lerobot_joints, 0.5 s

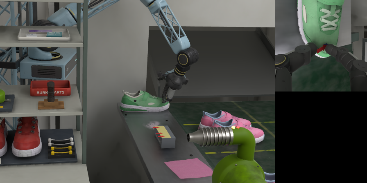R joints -29 55 -32 100 -127 -68 47, 639 163 77, -35 36 -87, -8 91 41, 14, tips 0 -19 176, 30 125 157, 0 18 178, -30 123 158. Torso joints 518. Base. Camera 610 -2107 802, -5 95 -30, 100 6 4
{"j1.pos": -28.6, "j2.pos": 54.6, "j3.pos": -32.0, "j4.pos": 100.1, "j5.pos": -126.7, "j6.pos": -67.8, "j7.pos": 47.2, "grip.pos": 9, "thumb_x.pos": 0.0, "thumb_y.pos": -19.2, "thumb_z.pos": 175.7, "index_x.pos": 30.3, "index_y.pos": 125.0, "index_z.pos": 156.5, "middle_x.pos": 0.0, "middle_y.pos": 18.3, "middle_z.pos": 178.4, "ring_x.pos": -30.3, "ring_y.pos": 123.3, "ring_z.pos": 158.3, "t1.pos": 518.3, "forward.pos": 0.0, "left.pos": 0.0, "turn_left.pos": 0.0}

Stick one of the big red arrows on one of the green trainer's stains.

{"j1.pos": -30.5, "j2.pos": 53.8, "j3.pos": -33.0, "j4.pos": 99.6, "j5.pos": -128.1, "j6.pos": -67.8, "j7.pos": 49.5, "grip.pos": 3, "thumb_x.pos": 0.0, "thumb_y.pos": -17.8, "thumb_z.pos": 175.4, "index_x.pos": 30.3, "index_y.pos": 124.3, "index_z.pos": 156.4, "middle_x.pos": 0.0, "middle_y.pos": 14.9, "middle_z.pos": 178.7, "ring_x.pos": -30.3, "ring_y.pos": 124.6, "ring_z.pos": 156.5, "t1.pos": 518.3, "forward.pos": 0.0, "left.pos": 0.0, "turn_left.pos": 0.0}
